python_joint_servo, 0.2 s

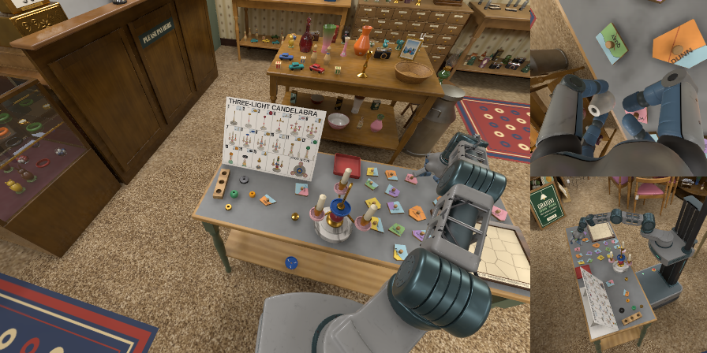R joints 48 -20 74 40 3 43 -133, 735 -435 53, 34 -22 -92, -17 94 -29, 38, tips 0 -36 157, 21 0 125, 0 21 124, -41 0 158. Torso joints 580. Base. Head 8 50. Camera 16 174 788, 64 9 -77, 14 -99 0
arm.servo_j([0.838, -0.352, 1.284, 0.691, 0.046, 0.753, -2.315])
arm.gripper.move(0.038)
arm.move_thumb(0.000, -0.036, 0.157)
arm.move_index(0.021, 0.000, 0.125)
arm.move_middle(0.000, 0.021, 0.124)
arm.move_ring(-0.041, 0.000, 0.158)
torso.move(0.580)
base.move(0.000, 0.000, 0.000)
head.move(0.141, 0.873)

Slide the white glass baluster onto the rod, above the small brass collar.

arm.servo_j([0.836, -0.350, 1.284, 0.689, 0.045, 0.755, -2.315])
arm.gripper.move(0.023)
arm.move_thumb(0.000, -0.031, 0.156)
arm.move_middle(0.000, 0.021, 0.125)
arm.move_ring(-0.033, 0.000, 0.156)
head.move(0.139, 0.873)
